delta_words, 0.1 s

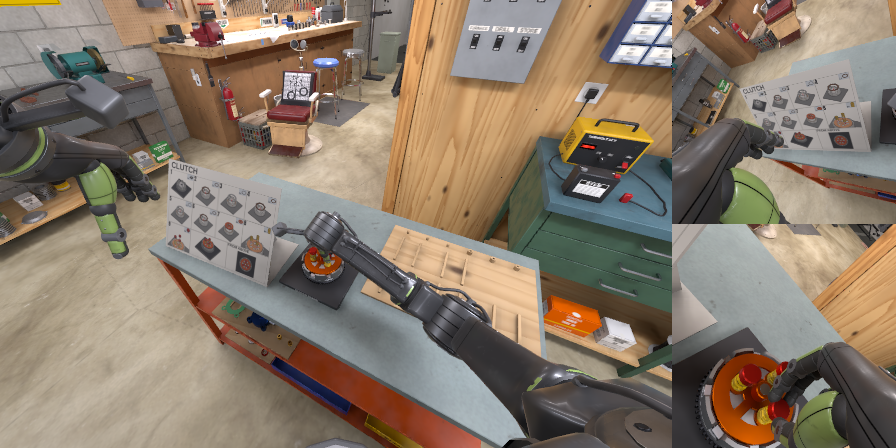R -25 544 463, -1 100 -1, 14 1 99, 12, tips 10 35 123, 25 58 124, 7 64 125, -10 40 61, -21 40 55. L -277 230 264, 1 100 0, 22 0 -97, 96, tips 15 12 123, 21 -106 124, 4 -106 125, -13 -107 122, -28 -104 102. Base. Camera 656, 0 67 74, 100 0 0

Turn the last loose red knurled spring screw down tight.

R right 1 up 1 cw 11 tipright 1 close 12t512527488i496488495m499484493r500500497l500500499 L right 1 tipaway 0 B500500500
